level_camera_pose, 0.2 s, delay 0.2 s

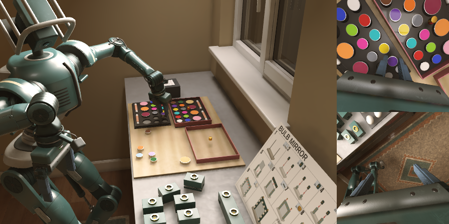R -294 559 681, 0 100 0, -21 0 -98, 110. L -51 827 1531, 15 97 20, 79 1 -62, 28. Base. Camera 878, -2 48 88, 100 3 0
R427640420500600500479500402110 L487707633515597520579501438028 B500500500

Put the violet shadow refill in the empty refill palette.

L487709633515597520579501438025
